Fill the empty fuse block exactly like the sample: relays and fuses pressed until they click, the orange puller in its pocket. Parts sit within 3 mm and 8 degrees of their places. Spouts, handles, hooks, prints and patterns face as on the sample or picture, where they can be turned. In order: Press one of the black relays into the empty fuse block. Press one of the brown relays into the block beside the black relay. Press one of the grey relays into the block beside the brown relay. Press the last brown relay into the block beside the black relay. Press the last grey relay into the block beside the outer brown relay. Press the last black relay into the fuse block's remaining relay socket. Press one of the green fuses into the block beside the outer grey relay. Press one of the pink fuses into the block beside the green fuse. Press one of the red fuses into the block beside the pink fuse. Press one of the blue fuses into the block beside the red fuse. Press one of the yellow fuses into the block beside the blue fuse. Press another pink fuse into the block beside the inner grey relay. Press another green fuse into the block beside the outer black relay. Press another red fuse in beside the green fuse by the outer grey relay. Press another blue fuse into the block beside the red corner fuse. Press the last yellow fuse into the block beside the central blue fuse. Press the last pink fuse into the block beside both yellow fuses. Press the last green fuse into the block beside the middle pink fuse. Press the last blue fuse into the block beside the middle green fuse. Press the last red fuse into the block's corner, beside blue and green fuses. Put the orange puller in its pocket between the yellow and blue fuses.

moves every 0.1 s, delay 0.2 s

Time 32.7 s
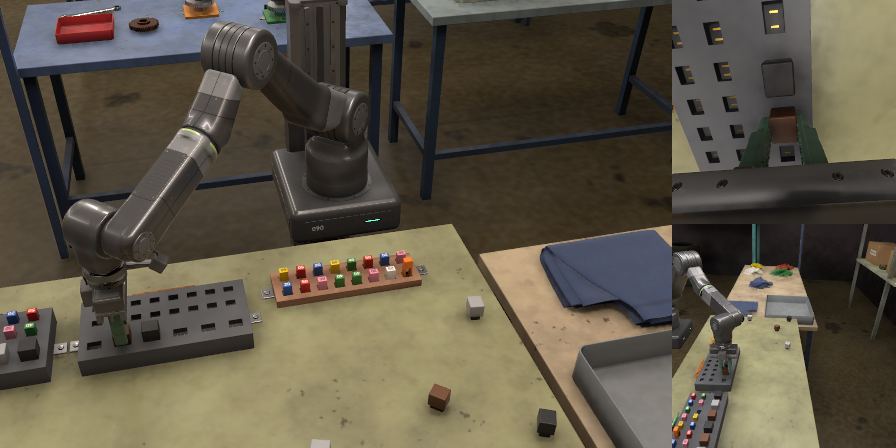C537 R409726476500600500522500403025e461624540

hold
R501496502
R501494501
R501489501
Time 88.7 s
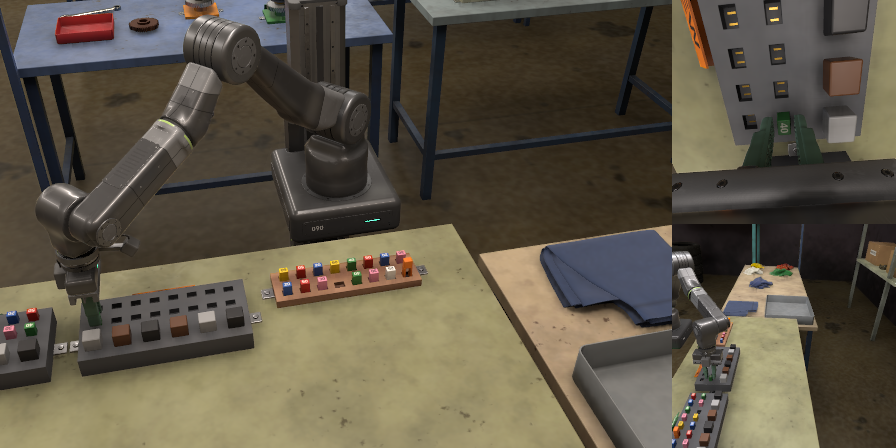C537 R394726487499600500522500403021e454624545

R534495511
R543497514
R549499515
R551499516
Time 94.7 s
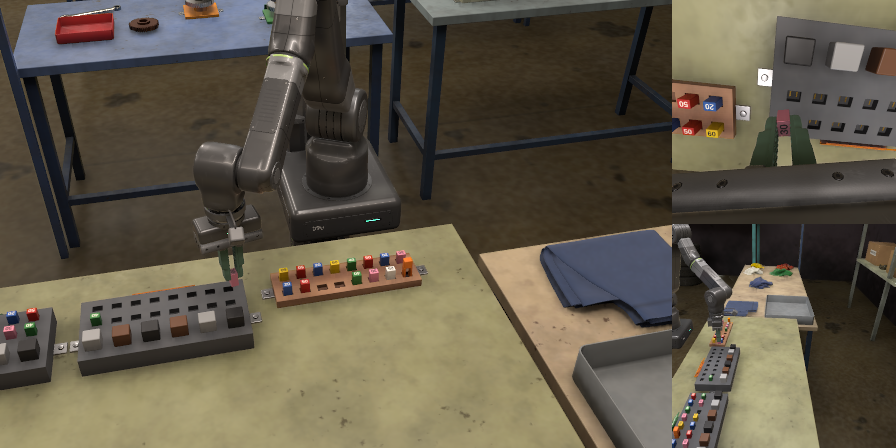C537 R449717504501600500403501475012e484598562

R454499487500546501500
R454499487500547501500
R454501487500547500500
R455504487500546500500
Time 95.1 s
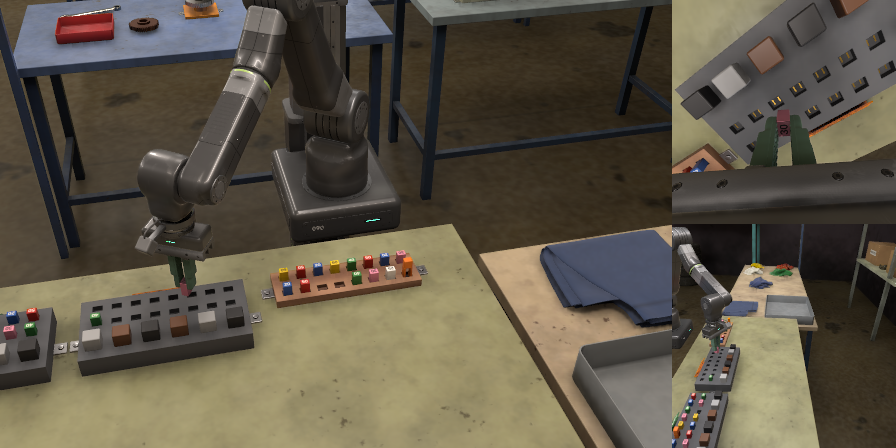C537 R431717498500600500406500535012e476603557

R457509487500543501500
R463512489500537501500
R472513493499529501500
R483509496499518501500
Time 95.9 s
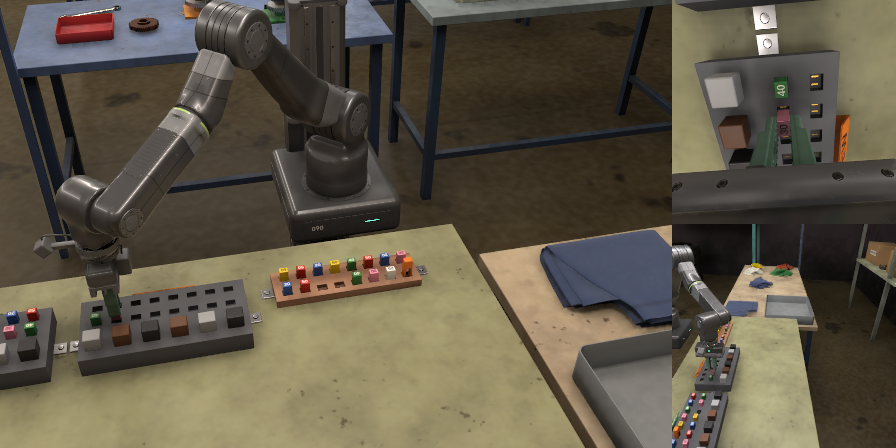C537 R403724489501600500477500597012e459619547

hold
hold
hold
R502498502
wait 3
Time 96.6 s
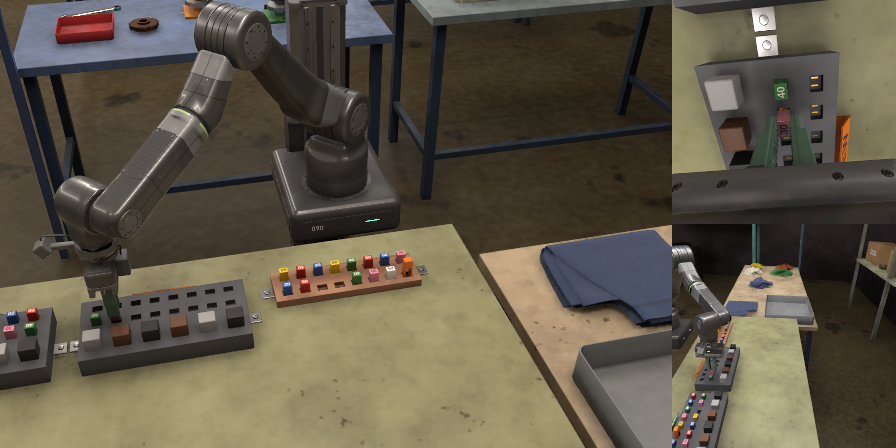C537 R403724489500600500478500597012e459618547

R500500501
R500502500
R500505500
R501508501
R501510502
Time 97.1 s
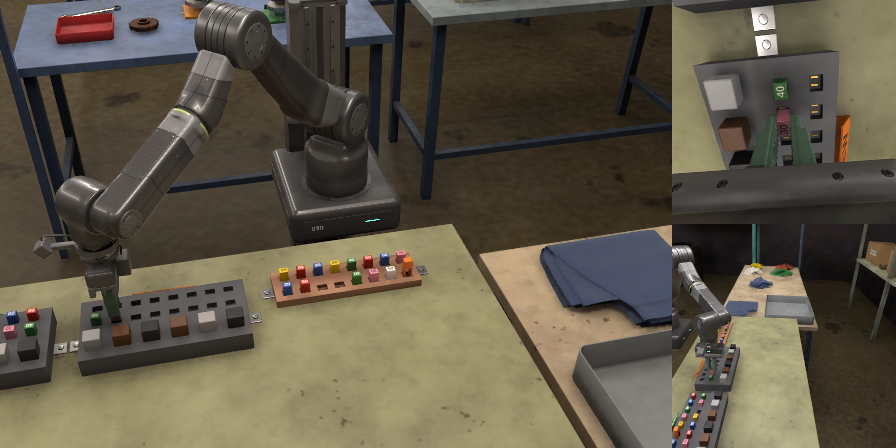C537 R403724489500600500478500597012e459619547

R501512501
R501514501
R501517501
R500516501
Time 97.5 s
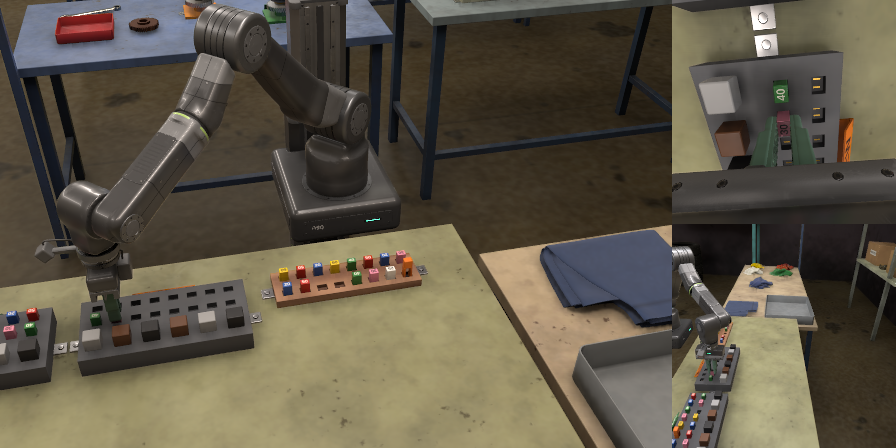C537 R403727489500600500478500597012e458620545

R500515501
R500516501
hold
hold
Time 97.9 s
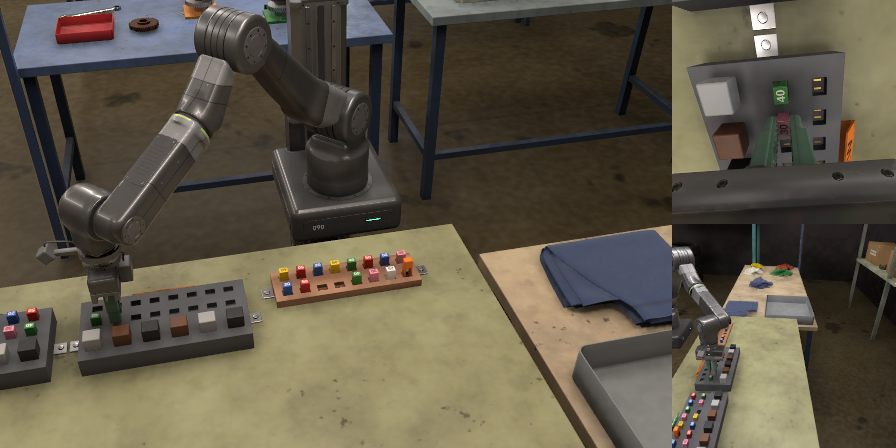C537 R403728489500600499478501597012e458620545

R501510501
R501506501
R501503501
R500501501501500500510
R500500501500500500509
hold
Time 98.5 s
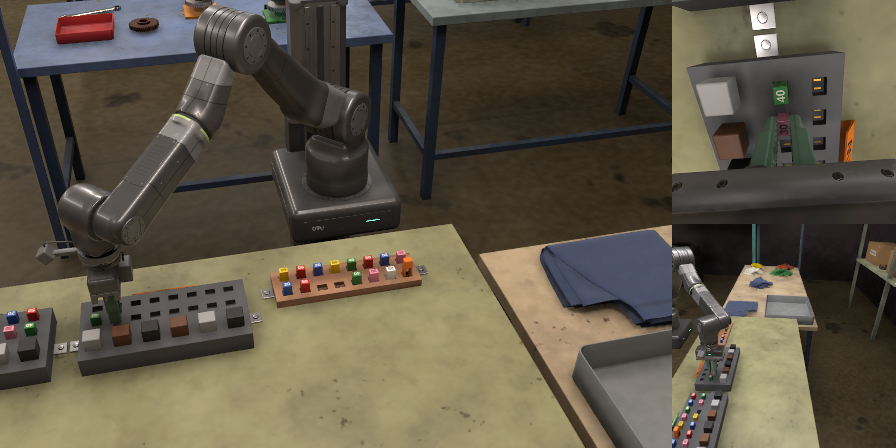C537 R403728489500600500478500597012e458620546

hold
hold
R502497501
R502494501
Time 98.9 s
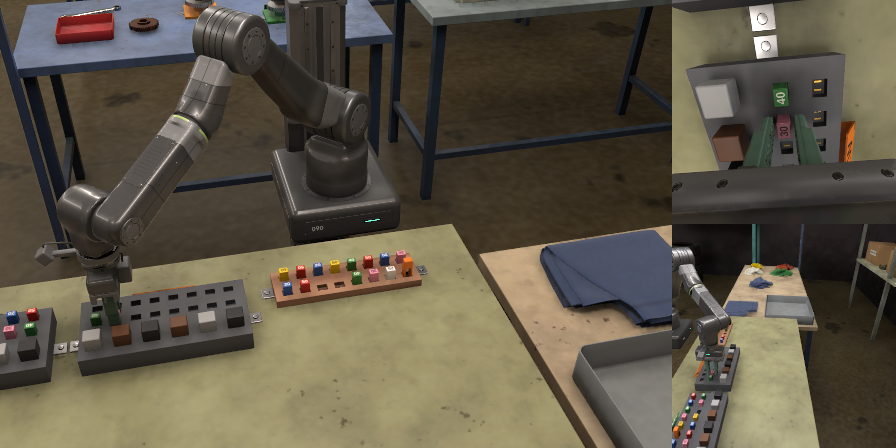C537 R402728489500600500478500597021e458620546

R503487502
R506482503
R517483507
R528488510
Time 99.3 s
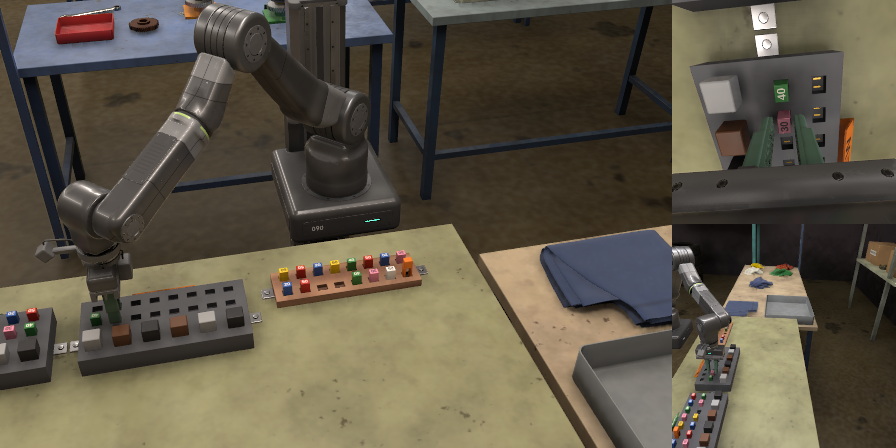C537 R403725489500600500478500597021e459619546

R540493513
R548497515
R552499517
R554499518
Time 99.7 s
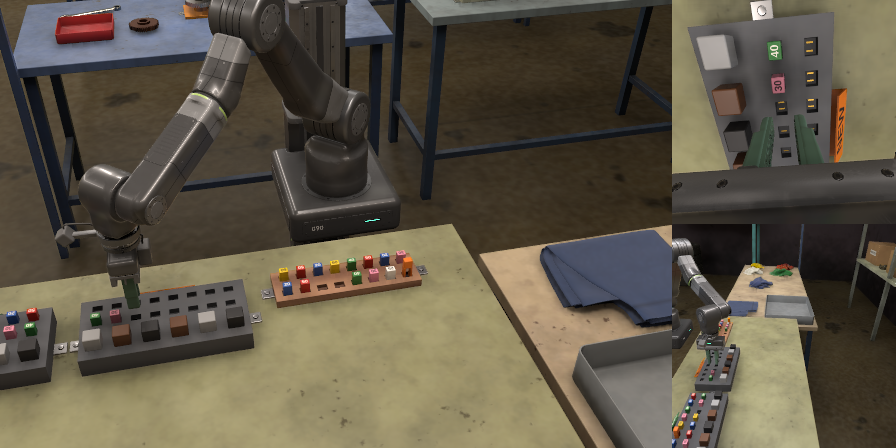C537 R414720493500600500478500597021e466611551

R554499518
R554499518
R554499518
R554499518
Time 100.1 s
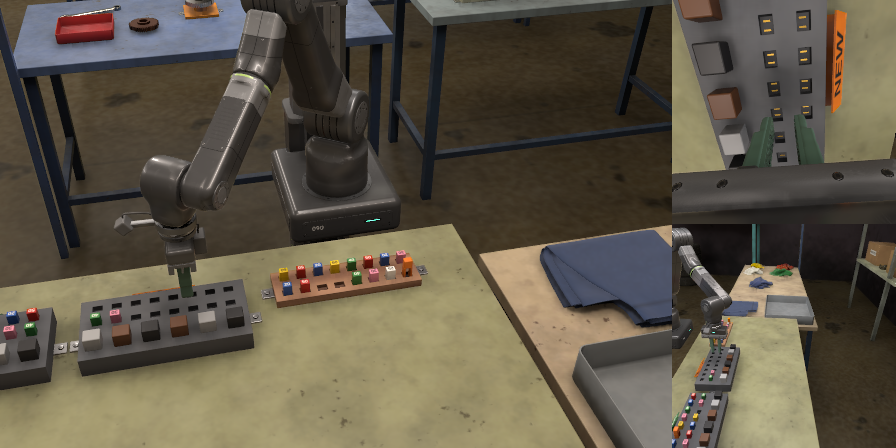C537 R437720500500600500478500597021e479602558

R554500518
R554501517
R553504517
R550509517
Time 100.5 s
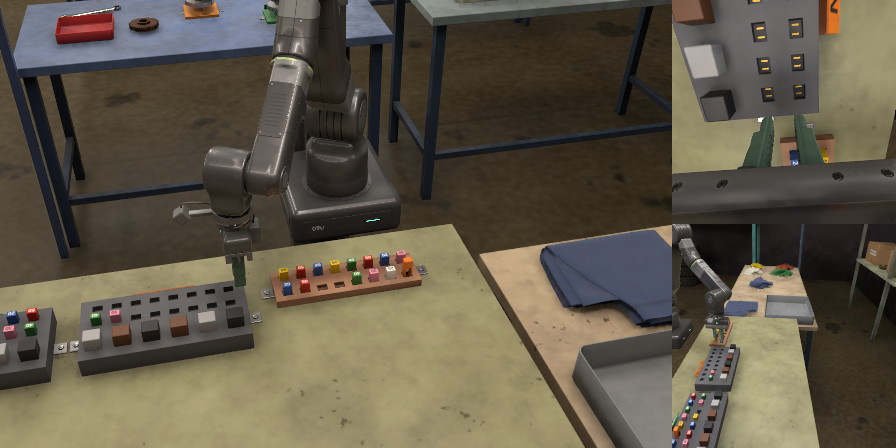C537 R460720507500600500478500597021e490596565

R542512514
R533513511
R521510507
R510506504
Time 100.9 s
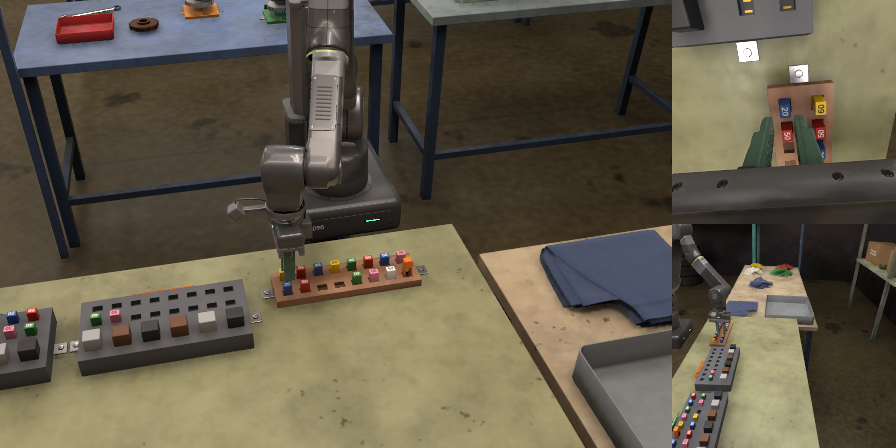C537 R481724514500600500478500597021e500593569

R503502502
hold
hold
hold
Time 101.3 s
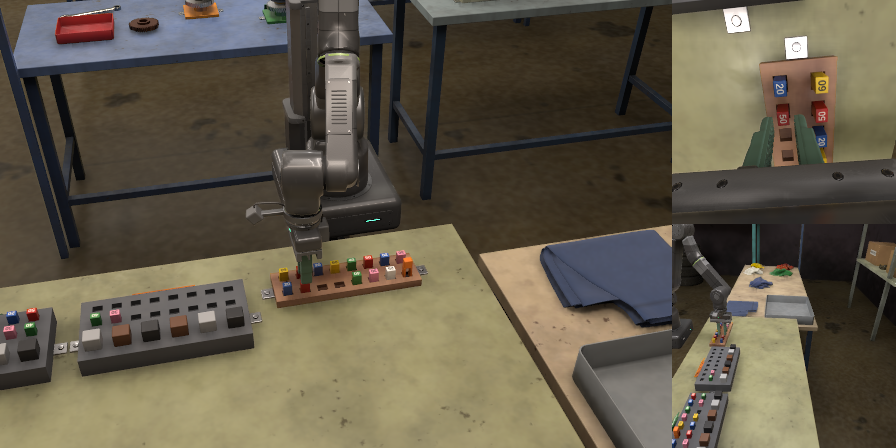C537 R487727516500600500478500597021e502593568

hold
R499500500
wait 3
R500501501
R500502500
R500505500
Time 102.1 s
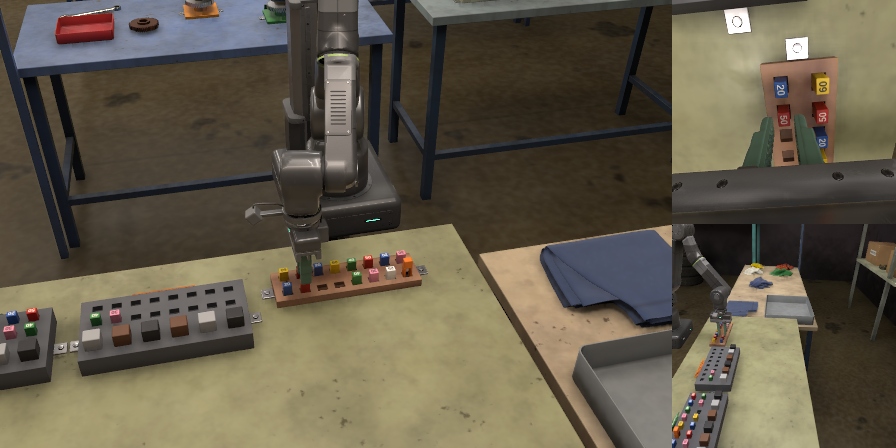C537 R486727515500600500478500597021e502594568

R500508501
R501510501
R501510501500500500479
R500507501
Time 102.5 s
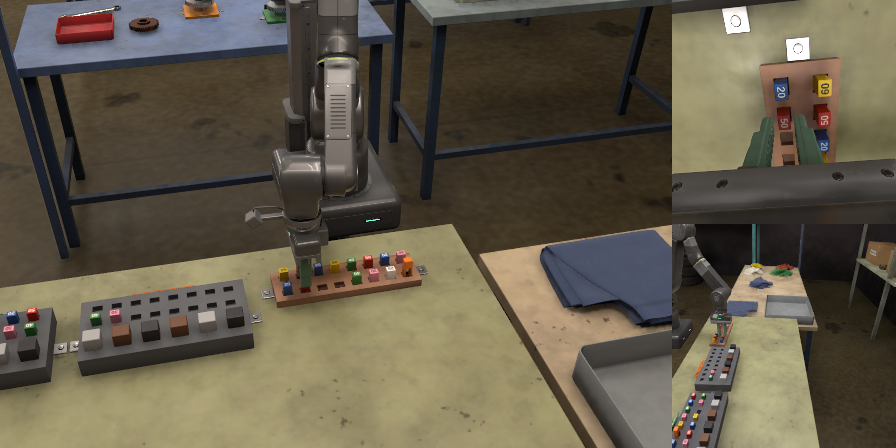C537 R486729515500600500477500597021e502595566

R500504500
hold
hold
hold
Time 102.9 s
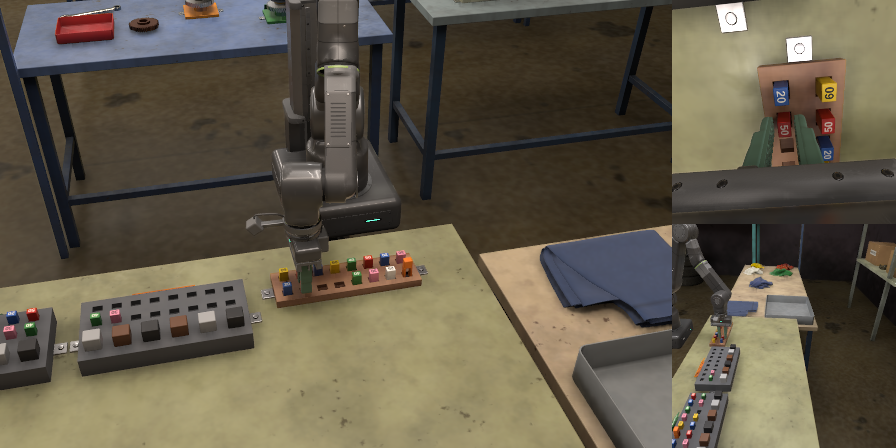C537 R486732515500600500477500597021e502596563

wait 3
R500497501
R500493501
R499484501
R498477500500497500500
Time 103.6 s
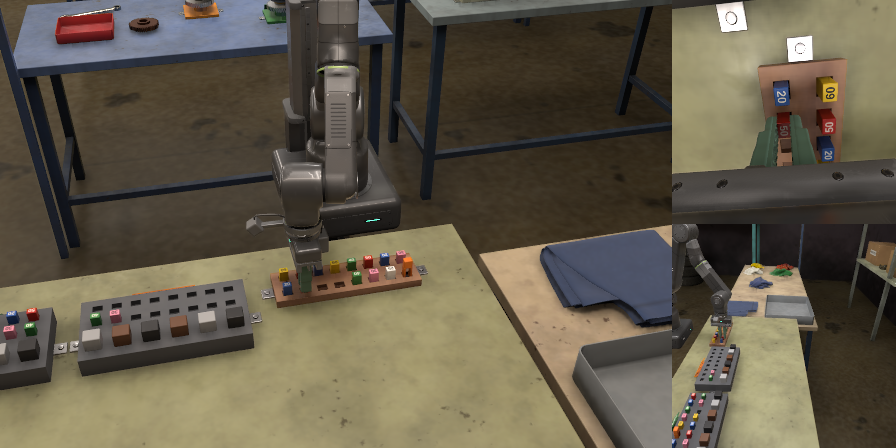C537 R486732515500600500477500597012e502596564

R492474499500490500500
R485475497500482500500
R476482493500472500500
R469491490500463500500
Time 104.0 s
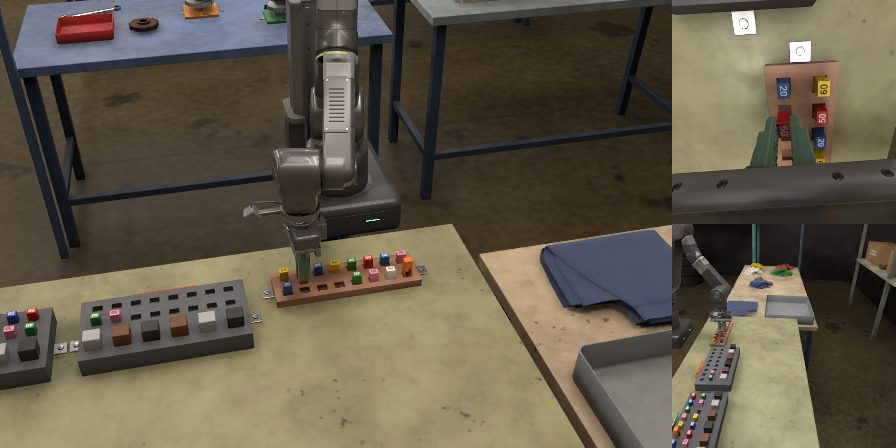C537 R485724515500600500471500596012e501593570

R464497489500457500500
R462499489500454500500
R461500489500453501500
R461500488500453501500
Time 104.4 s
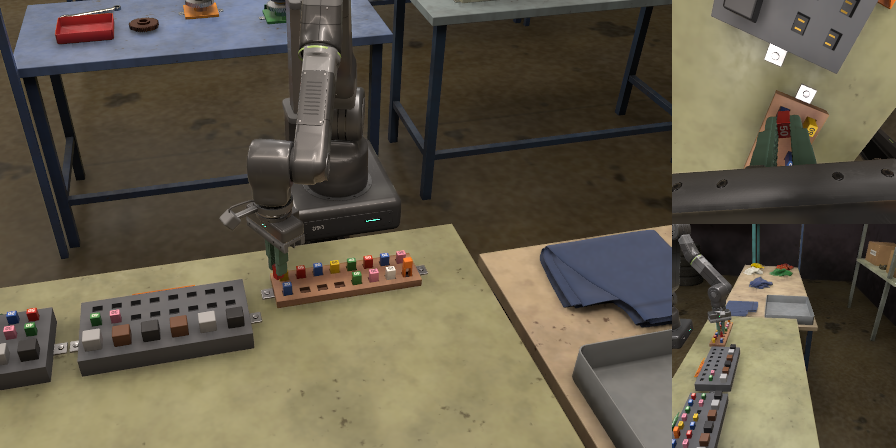C537 R472719511501600500428501569012e496593570

R462499488500453500500
R462499489500453500500
R462500489499453500500
R462500489499453500500
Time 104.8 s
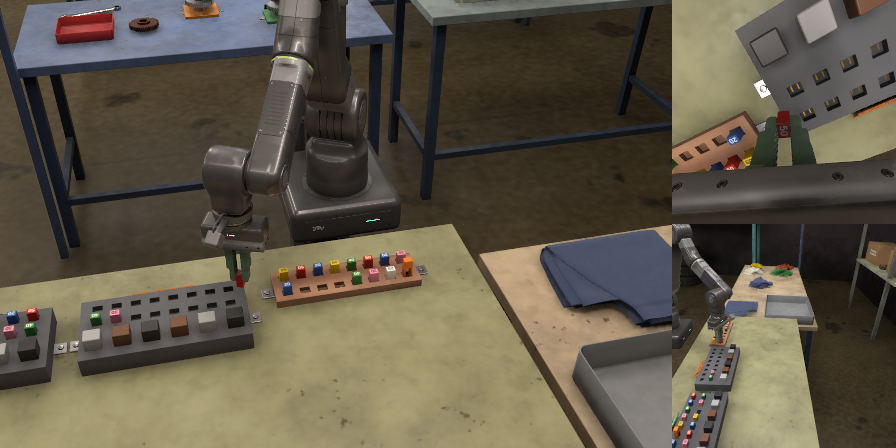C537 R455719505501600501400501507012e488597564

R462499489499453501500
R462499489500453501500
R462499488500453500500
R462500488499453500500
